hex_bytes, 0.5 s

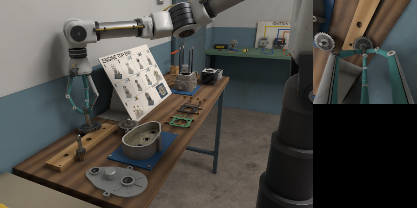R -271 360 845, 0 100 1, -89 0 46, 14, tips 0 -14 198, 11 6 198, -12 7 198. Base. Camera 451, -1 37 93, 100 1 0

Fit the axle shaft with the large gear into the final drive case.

8067FF782800800800EEA8008EE79F6B774B769941745768800800800
